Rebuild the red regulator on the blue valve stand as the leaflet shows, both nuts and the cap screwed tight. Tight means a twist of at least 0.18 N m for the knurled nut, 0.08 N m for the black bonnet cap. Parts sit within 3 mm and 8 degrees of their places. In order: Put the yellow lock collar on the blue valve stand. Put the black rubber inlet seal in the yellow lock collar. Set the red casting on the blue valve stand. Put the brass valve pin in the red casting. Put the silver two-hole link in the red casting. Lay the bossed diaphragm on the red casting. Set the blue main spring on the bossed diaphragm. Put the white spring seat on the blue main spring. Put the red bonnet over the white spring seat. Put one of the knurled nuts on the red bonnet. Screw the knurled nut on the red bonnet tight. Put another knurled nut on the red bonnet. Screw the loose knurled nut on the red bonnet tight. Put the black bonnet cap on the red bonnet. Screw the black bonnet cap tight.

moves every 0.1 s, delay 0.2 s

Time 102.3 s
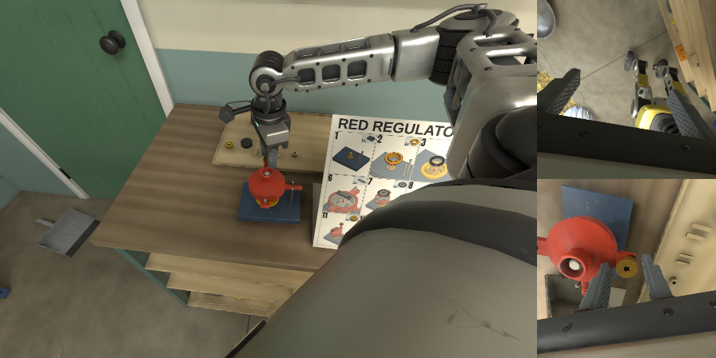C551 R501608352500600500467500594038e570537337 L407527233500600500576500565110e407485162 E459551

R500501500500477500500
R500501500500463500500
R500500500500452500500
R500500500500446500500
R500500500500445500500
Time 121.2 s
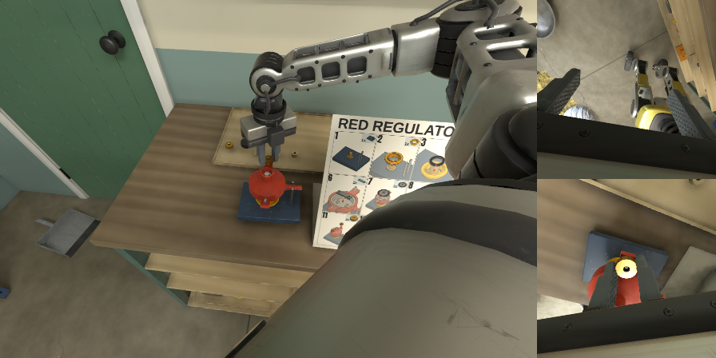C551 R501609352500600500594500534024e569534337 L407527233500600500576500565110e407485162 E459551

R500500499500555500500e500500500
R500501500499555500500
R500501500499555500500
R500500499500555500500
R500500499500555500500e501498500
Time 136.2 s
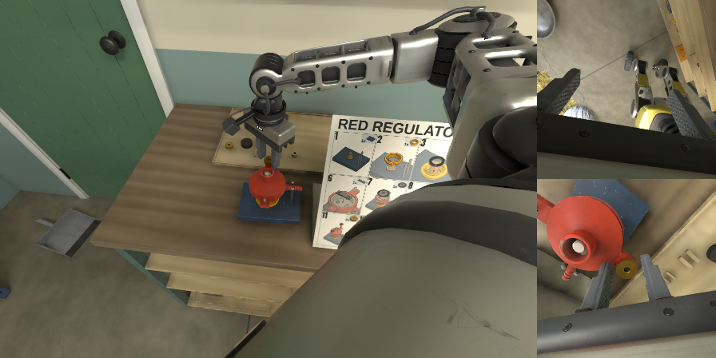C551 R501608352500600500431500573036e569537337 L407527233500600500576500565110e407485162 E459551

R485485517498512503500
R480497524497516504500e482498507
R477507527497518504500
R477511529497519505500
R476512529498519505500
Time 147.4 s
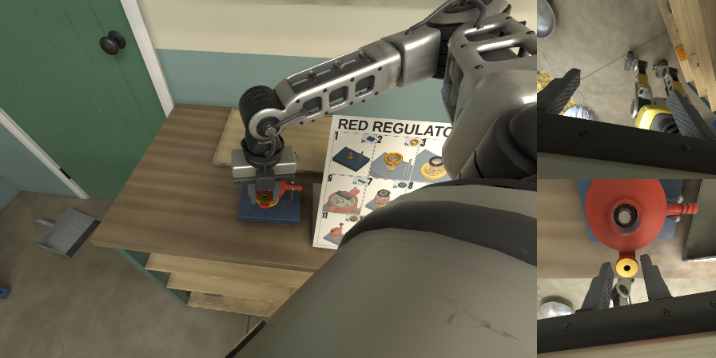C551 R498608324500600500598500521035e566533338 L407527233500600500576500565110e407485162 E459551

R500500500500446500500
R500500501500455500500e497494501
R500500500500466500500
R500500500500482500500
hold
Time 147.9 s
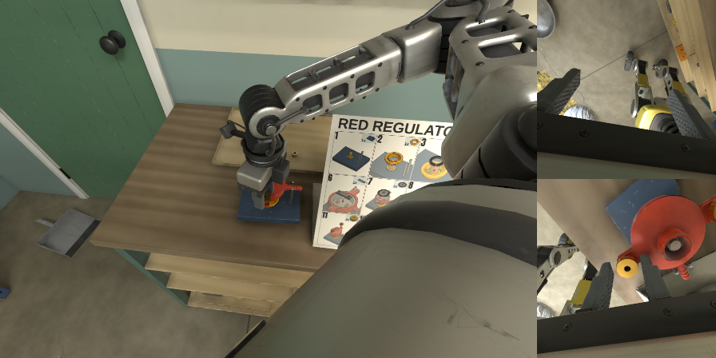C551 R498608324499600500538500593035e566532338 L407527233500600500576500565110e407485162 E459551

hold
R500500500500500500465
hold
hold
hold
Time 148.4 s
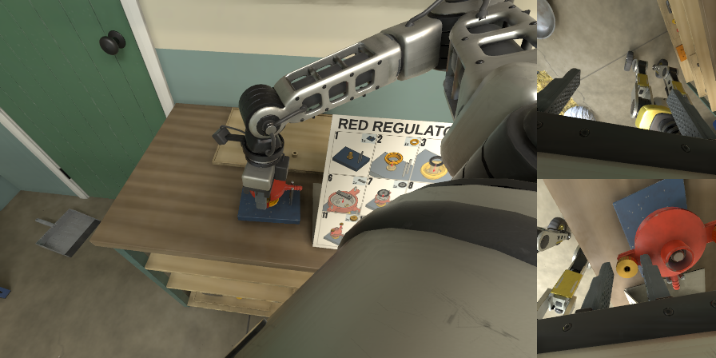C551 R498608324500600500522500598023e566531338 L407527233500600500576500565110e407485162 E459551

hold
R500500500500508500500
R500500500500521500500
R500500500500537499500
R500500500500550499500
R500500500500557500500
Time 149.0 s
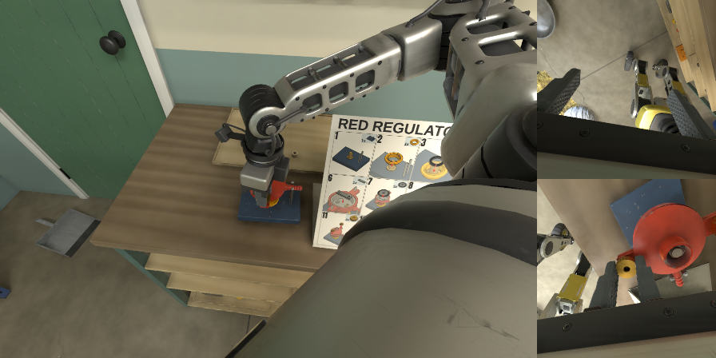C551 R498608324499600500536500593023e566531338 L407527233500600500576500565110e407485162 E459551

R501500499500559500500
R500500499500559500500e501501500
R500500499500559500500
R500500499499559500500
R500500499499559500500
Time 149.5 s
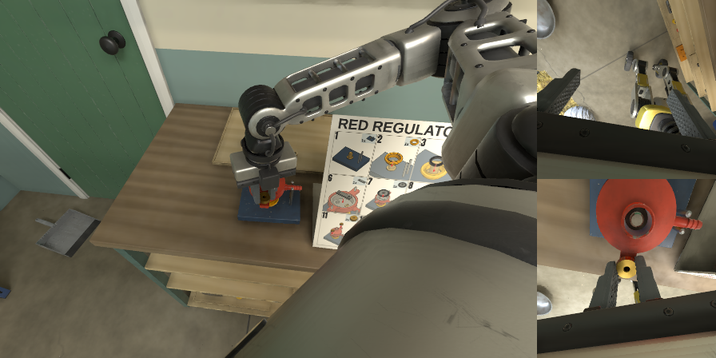C551 R498608324500600501598500520023e566534338 L407527233500600500576500565110e407485162 E459551

R500500499499559500500e501500500
R500500499500559501500
R499500499500559500500
R499500500499559500500
R499500500499559501500
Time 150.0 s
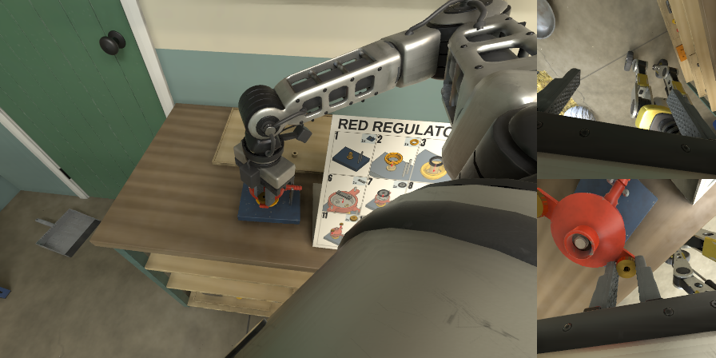C551 R499608324500600501563500422023e567535338 L407527233500600500576500565110e407485162 E459551

R499500500500560501500
R499501499500559500500e500502500
R499501500500559500500
R499501500500559501500
R499501500500559501500
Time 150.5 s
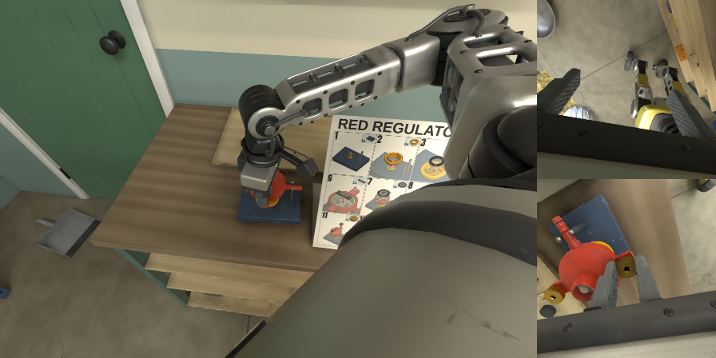C551 R499608324500600500461500408023e567537338 L407527233500600500576500565110e407485162 E459551

R499501500500559501500e501502499
R499501500500560500500
R499500500500560500500
R500500501500559501500
R500500501500552501500e502501499
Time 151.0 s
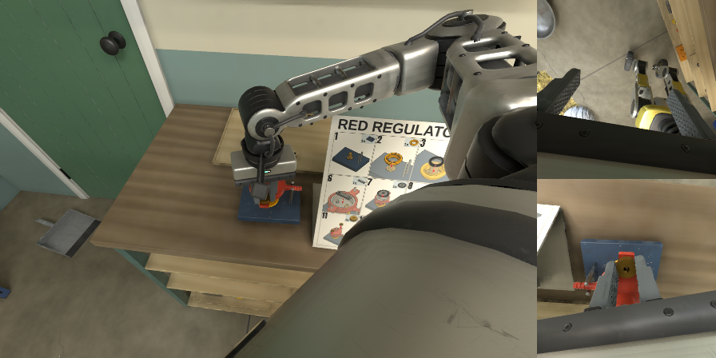C551 R499608324500600500400500492023e567539337 L407527233500600500576500565110e407485162 E459551

R500501500500542500500
R500501500500527500500
hold
hold
R500500500500500500515
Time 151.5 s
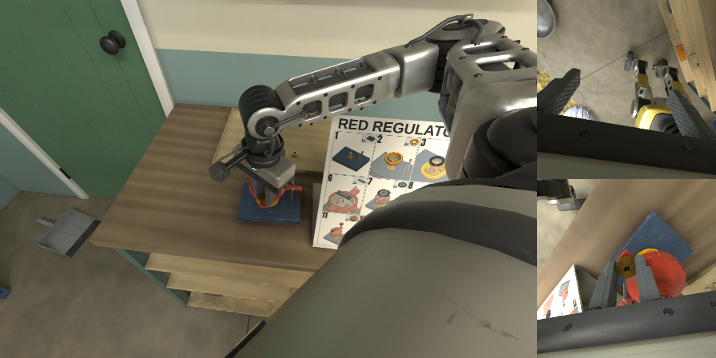C551 R499608324500600500428500569023e568540337 L407527233500600500576500565110e407485162 E459551

R500500500500500500511
hold
hold
hold
R500500500500492500500
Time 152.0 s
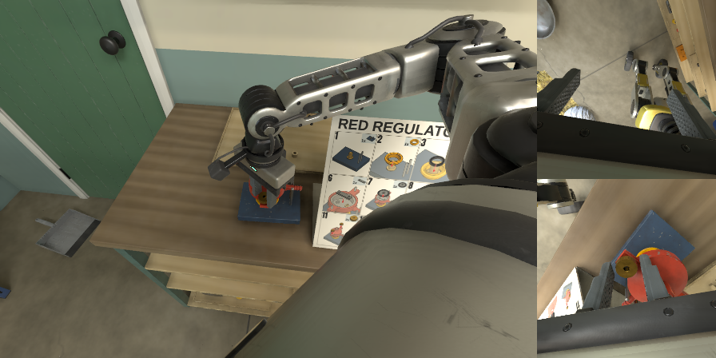C551 R499608324500600500429500570034e568540337 L407527233500600500576500565110e407485162 E459551

R500500500500479500500
R500500500500464500500
R500500500500451500500e499496501
R500500500500444500500
R499500500500442500500
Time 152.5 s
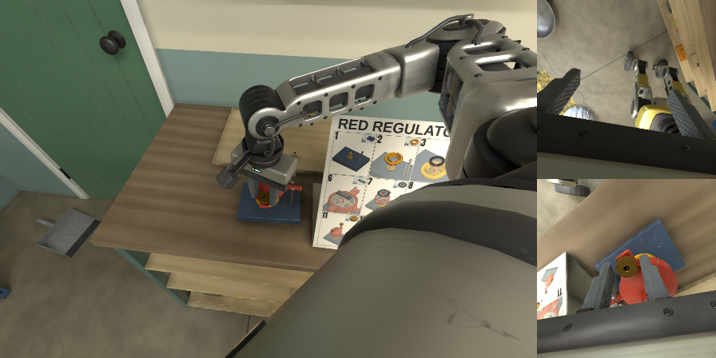C551 R499608324500600500408500538034e568539337 L407527233500600500576500565110e407485162 E459551

R500500500500441500500
R500500501500441501500e500496500
R500500500500441501500
R500500500500441500500
R500500500500441500500e498494502
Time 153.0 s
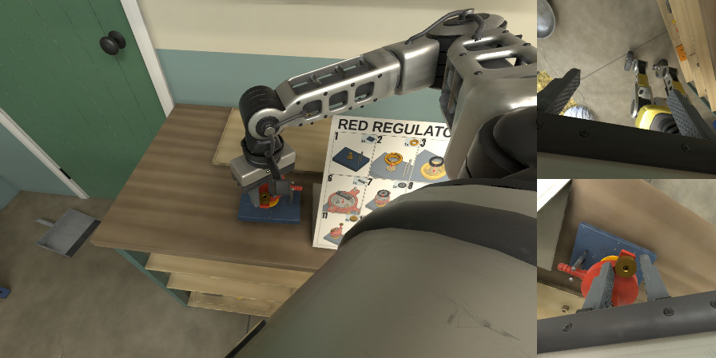C551 R498609324500600500422500437034e568538337 L407527233500600500576500565110e407485162 E459551

R500500500500442500500
R500500500500442500500
R500500500500441500500
R500500500500441500500
R500500500500441500500
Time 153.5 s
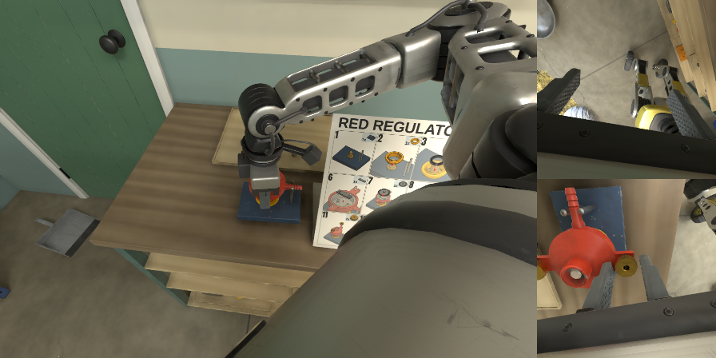C551 R498608324500600500519500402034e567535338 L407526233500600500576500565110e407484162 E459551

R500500500500441500500e500495501
R500500500500442500500
R500500500500442500500
R500500500500441500500
R500500500500441500500e499495501
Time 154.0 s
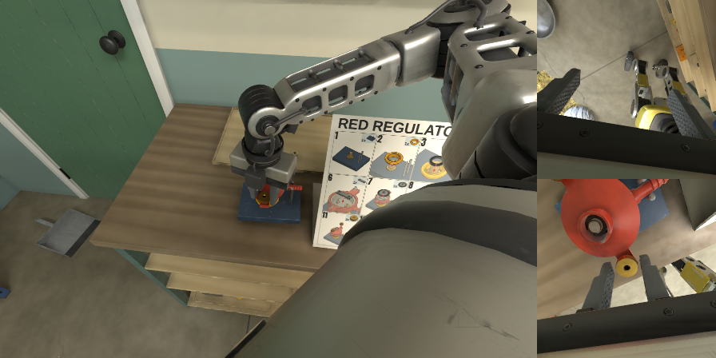C551 R498608324500600500596500471034e567534338 L407526233500600500576500565110e407484162 E459551

R500500500500441500500
R500500500500441500500
R500500500500442500500
R500500500500449500500
R500500500500459500500e500495501
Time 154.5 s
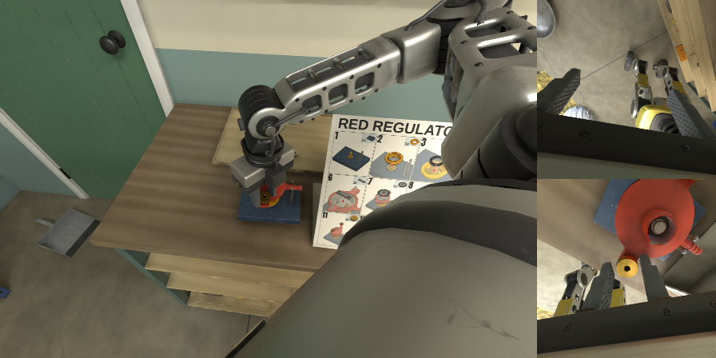C551 R499608324500600500570500571034e566533338 L407526233500600500576500565110e407484162 E459551

R500500500500473500500
hold
hold
R500500500500500500466
hold
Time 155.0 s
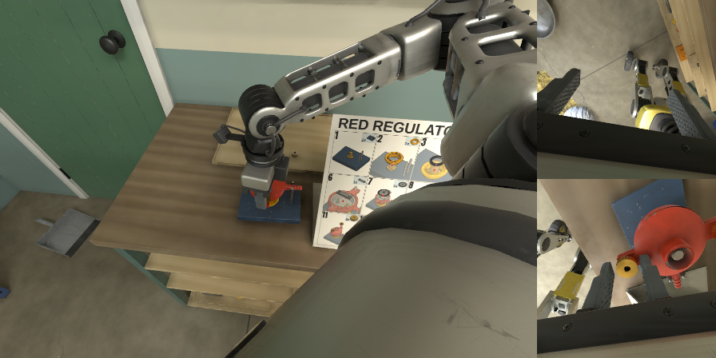C551 R498608324500600500526500597034e566531339 L407526233500600500576500565110e407484162 E459551

R500500500
hold
hold
R500500500500508500500
R500500500500521500500
R500500500500536500500
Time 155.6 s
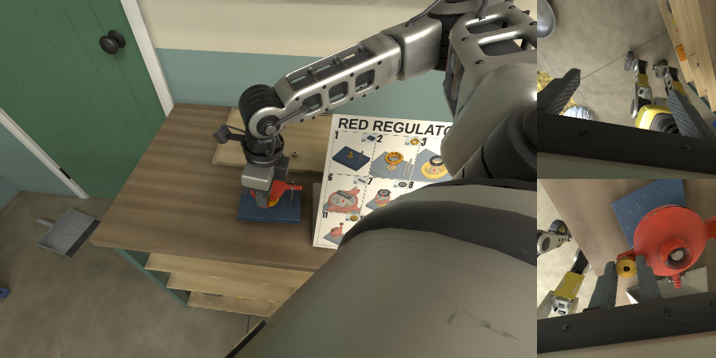C551 R498608324500600500527500596024e566531338 L407526233500600500576500565110e407484162 E459551

R500500500500549500500
R500500500500557500500
R500500500500559500500e500500500
R500500500500559500500
R500500500500558500500
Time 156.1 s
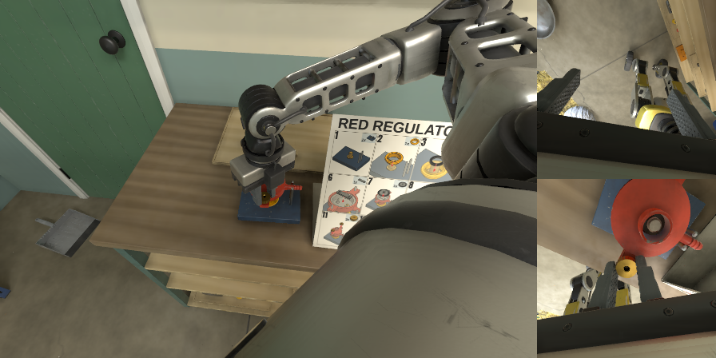C551 R499608324500600500593500538024e566533338 L407526233500600500576500565110e407484162 E459551

R500500499500558500500
R500500499500559500500
R500500499499559500500e502500500
R499500500499559500500
R499500500500559500500
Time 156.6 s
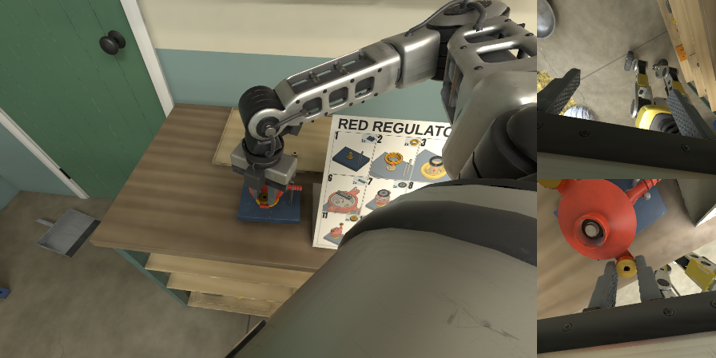C551 R499608324500600500583500445024e567535338 L407527233500600500576500565110e407485162 E459551

R499500500500559500500
R499500500500559500500
R499500500500559500500
R499500500500558501500e501501499
R499500500500558501500
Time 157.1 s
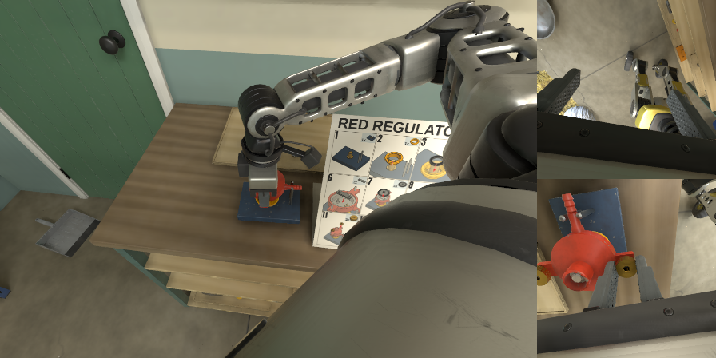C551 R499608324500600500490500400024e567536338 L407526233500600500576500565110e407484162 E459551

R499500500500559500500
R500501500500559500500
R500501500500559500500
R500501500500559500500e499500500
R500500500500559500500
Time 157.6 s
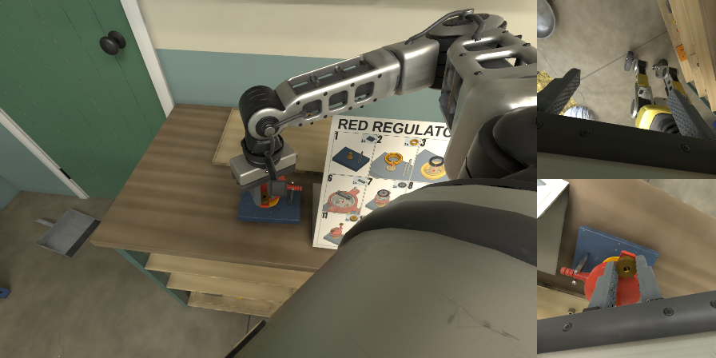C551 R499608324500600500408500461024e568538337 L407527233500600500576500565110e407485162 E459551

R500500500500559500500
R500500500500552500500
R500500500500541500500
R500500500500526500500
R500500500500512500500
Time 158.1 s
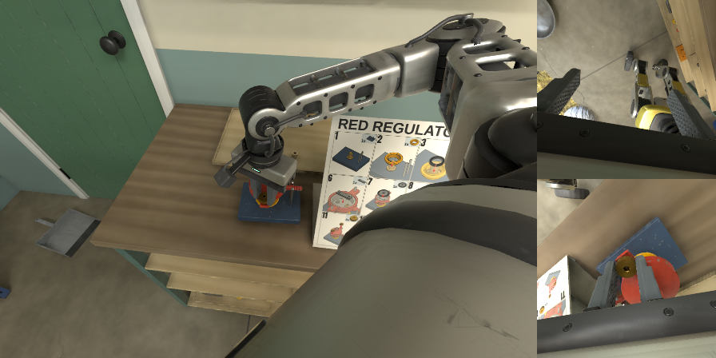C551 R499608324500600500418500558024e568539337 L407527233500600500576500565110e407485162 E459551

hold
hold
R500500500500499500514
R500500500500499500510
hold
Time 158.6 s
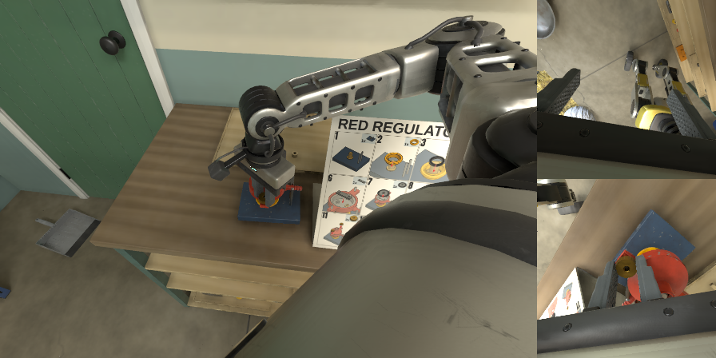C551 R499608324500600500429500571024e568540337 L407527233500600500576500565110e407485162 E459551

hold
R500500500500497500500
R500500500500486500500
R500500500500472500500
R500500500500457500500e498496501
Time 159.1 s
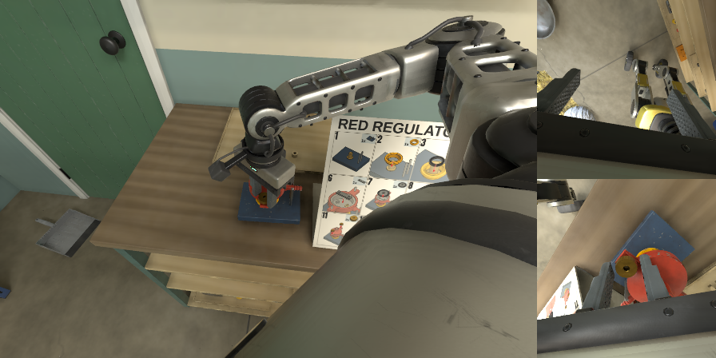C551 R499608324500600500426500567034e568540337 L407527233500600500576500565110e407485162 E459551

R500500500500446500500
R499500500500441501500
R500501500500441500500
R500500500500441500500e499496501
R500500500500441500500
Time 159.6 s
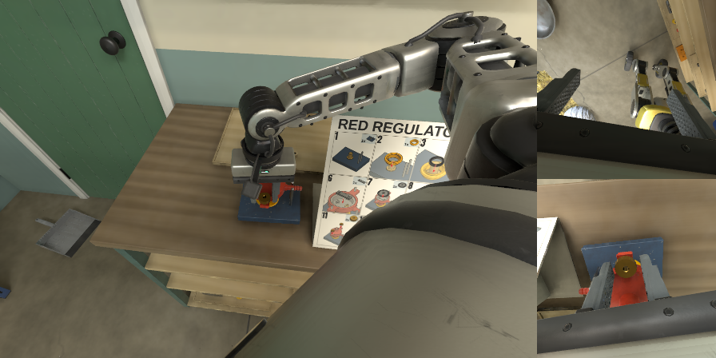C551 R499609324500600500403500475034e568539337 L407527233500600500576500565110e407485162 E459551

R500500500500441500500
R500500500500441500500
R500499500500441500500e499495501
R500500500500441500500
R500500500500441500500
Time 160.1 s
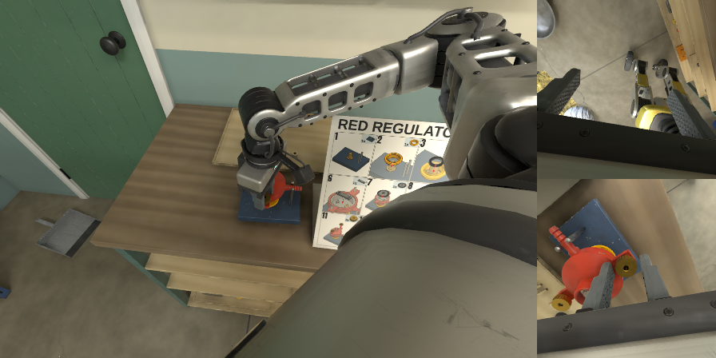C551 R498609324500600500467500406034e567538337 L407527233500600500576500565110e407485162 E459551

R500500500500441500500
R500500500500441500500e498496501
R500500500500441500500
R500500500499441500500
R500500500499441500500
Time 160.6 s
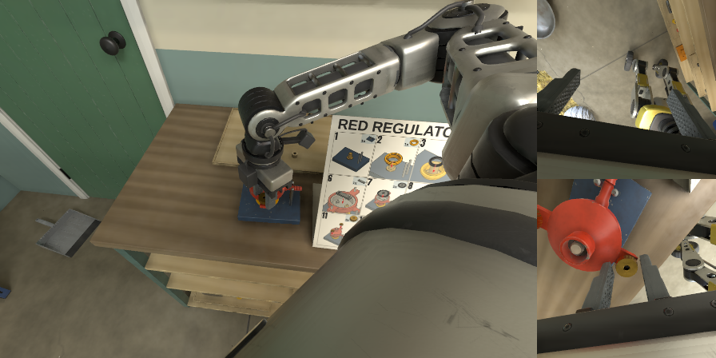C551 R498609324500600500568500427034e567535338 L407527233500600500576500565110e407484162 E459551

R500500501500441500500e498495501
R500500500500441500500
R500500500500441500500
R500500500500441500500
R500500500500441500500e500496501
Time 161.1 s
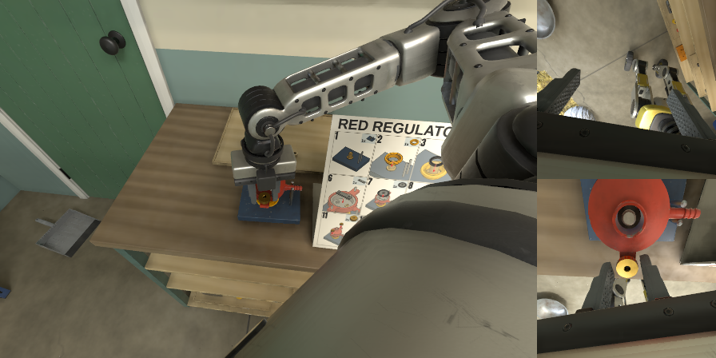C551 R498608324500600500596500527034e566534338 L407527233500600500576500565110e407485162 E459551

R500500500500443500500
R500500500500452500500
R500500499500465500500
R500500500500482500500
R500500500500494500500
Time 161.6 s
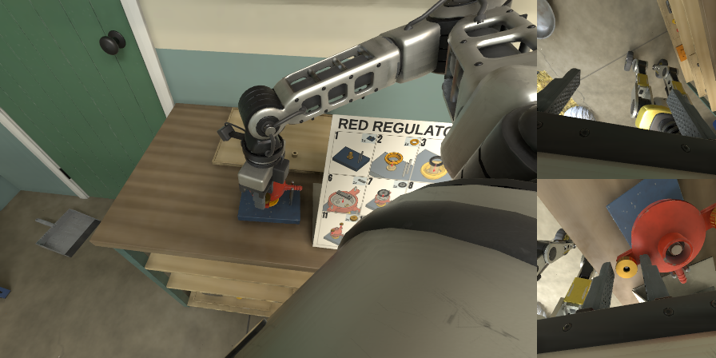C551 R498608324500600500532500595034e566532338 L407527233500600500576500565110e407485162 E459551

hold
hold
R500500500500500500466
hold
hold
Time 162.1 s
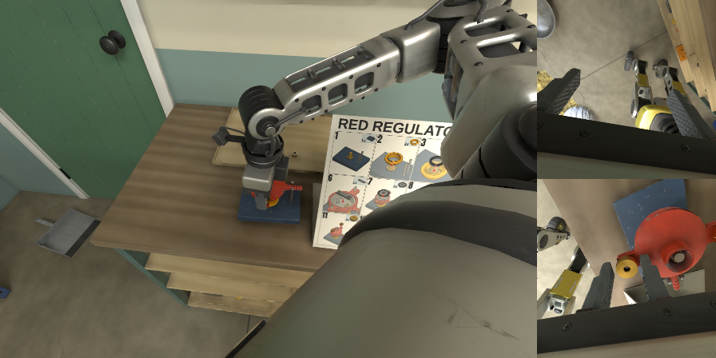C551 R498608324500600500522500598033e566532338 L407527233500600500576500565110e407485162 E459551

hold
R500500500500503500500
R500500500500514500500e499496501
R500500500500527500500
R500500500500540500500
R500500500500550500500
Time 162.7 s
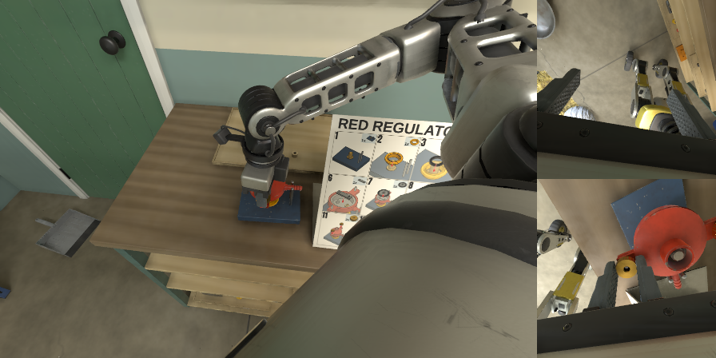C551 R498608324500600500530500595024e566531339 L407526233500600500576500565110e407484162 E459551

R500500500500554500500
R500500500500555500500
R500500499500555500500
R500500499500555500500e502500500
R500500499500555500500
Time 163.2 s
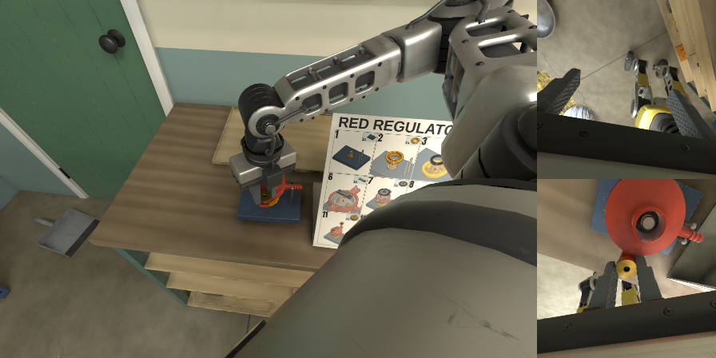C551 R499608324500600500593500537024e566533338 L407526233500600500576500565110e407484162 E459551

R500500499499555500500
R499500499499555500500
R499500499500555500500
R499500499500555500500e501501500
R499500500500555501500
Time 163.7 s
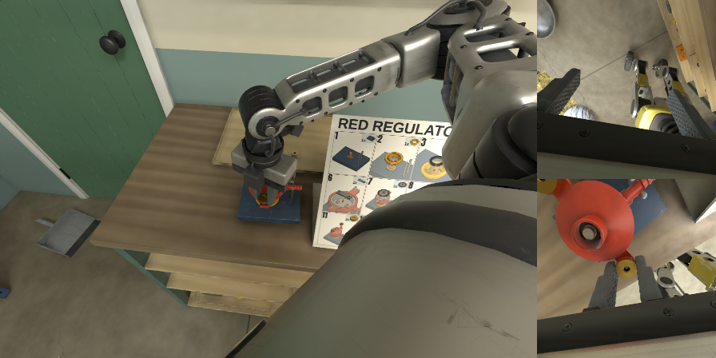C551 R499608324500600500581500441024e567535338 L407527233500600500576500565110e407485162 E459551

R499500500500555501500
R499500500500555500500
R499500500500555500500
R499500500500555500500e500501500
R499500500500555500500
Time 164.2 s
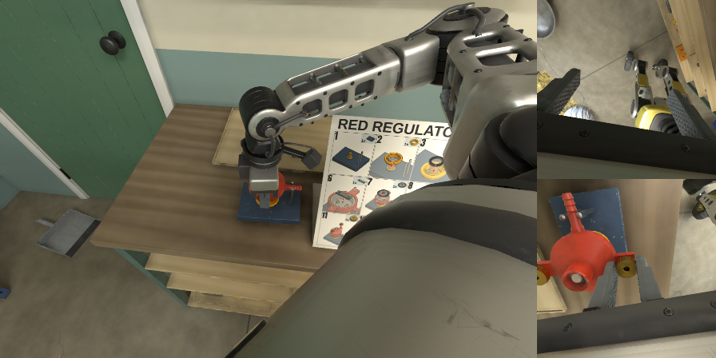C551 R499609324500600500493500400024e567537338 L407527233500600500576500565110e407485162 E459551

R499500500500555501500
R499501500500555501500
R500501500500555500500e500501500
R500501500500555500500
R500501500500555500500
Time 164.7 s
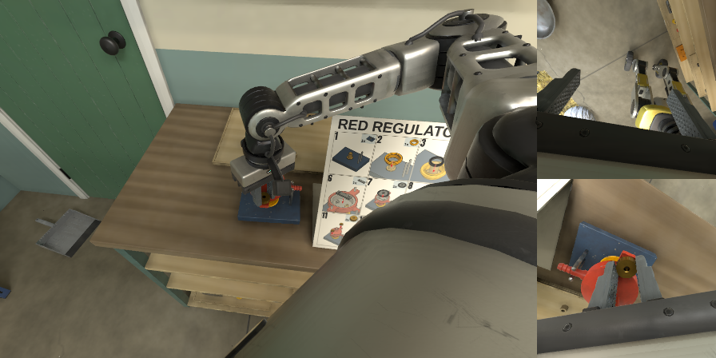C551 R499609324500600500412500453024e568538337 L407527233500600500576500565110e407485162 E459551

R500501500500555500500
R500500500500553500500
R500500501500544500500
R500500501500532500500e500499500
R500500500500517500500
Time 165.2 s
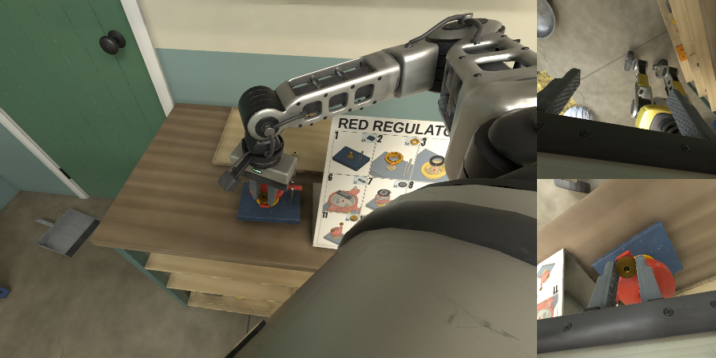C551 R499608324500600500413500549024e568540337 L407526233500600500576500565110e407484162 E459551

R500500500500506500500
hold
hold
R500500500500499500515
R500500500500500500510
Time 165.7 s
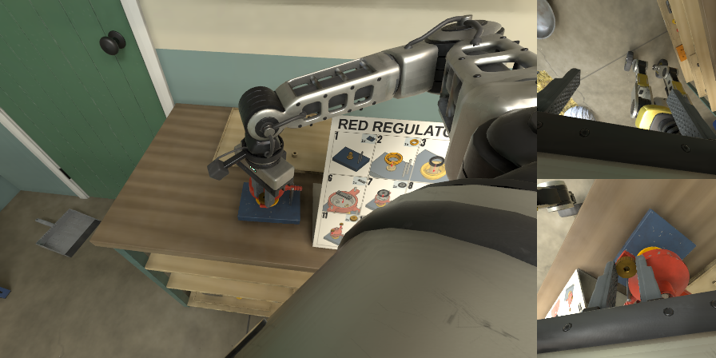C551 R499609324500600500432500573024e568540337 L407527233500600500576500565110e407485162 E459551

hold
hold
R500500500500497500500
R500500500500486500500
R500500500500473500500
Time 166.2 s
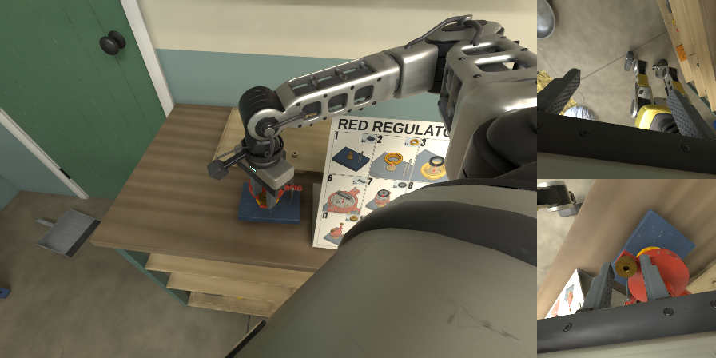C551 R498609324500600500432500573034e568540337 L407527233500600500576500565110e407485162 E459551

R500500500500459500500
R500500500500450500500
R500500500500446500500e498496501
R500500500500445500500
R500500500500445500500
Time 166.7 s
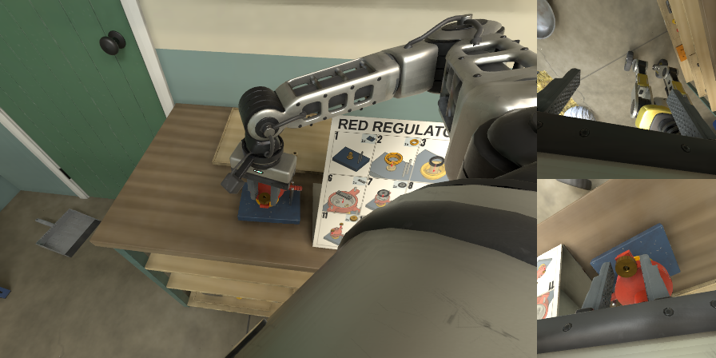C551 R499609324500600500403500525034e568539337 L407527233500600500576500565110e407485162 E459551

R500500500500445500500
R500500500500445500500e499496501
R500500500500445500500
R500500500500446500500
R500500500499446500500
